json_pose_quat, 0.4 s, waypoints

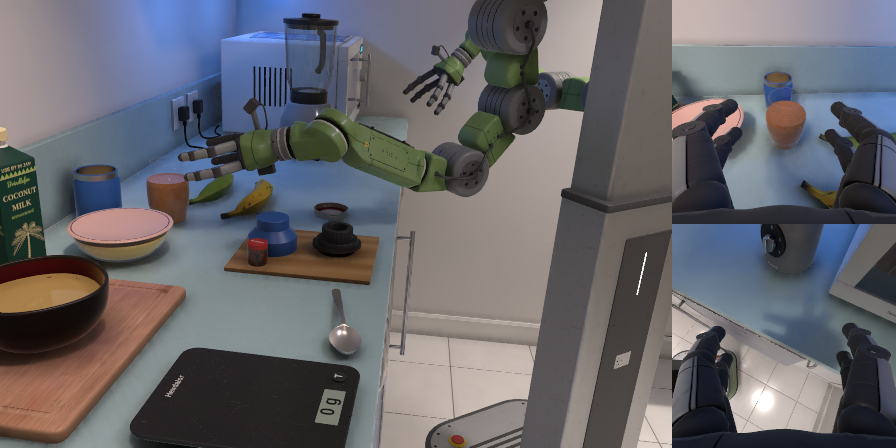R 614 -14 151, 15 66 -74, 99 -14 7, 126, tips 18 -74 147, 18 74 147, -18 74 147, -18 -74 147. L 247 758 134, 64 73 -26, 75 -66 0, 104, tips 18 60 147, 18 -60 146, -18 -60 146, -18 60 146. Base. Camera -882 1109 437, 82 -47 -34, -48 -87 4
{"right": {"position": [0.614, -0.014, 0.151], "rotation": [0.212, -0.696, -0.620, -0.295], "gripper": 0.126, "thumb": [0.018, -0.074, 0.147], "index": [0.018, 0.074, 0.147], "middle": [-0.018, 0.074, 0.147], "ring": [-0.018, -0.074, 0.147]}, "left": {"position": [0.247, 0.758, 0.134], "rotation": [0.252, -0.723, -0.328, -0.554], "gripper": 0.104, "thumb": [0.018, 0.060, 0.147], "index": [0.018, -0.060, 0.146], "middle": [-0.018, -0.060, 0.146], "ring": [-0.018, 0.060, 0.146]}, "base": [0.000, 0.000, 0.000]}

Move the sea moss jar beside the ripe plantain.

{"right": {"position": [0.614, -0.014, 0.152], "rotation": [0.211, -0.695, -0.620, -0.295]}, "left": {"position": [0.259, 0.769, 0.117], "gripper": 0.089, "thumb": [0.018, 0.052, 0.147], "index": [0.018, -0.049, 0.147], "middle": [-0.018, -0.049, 0.147], "ring": [-0.018, 0.049, 0.147]}}
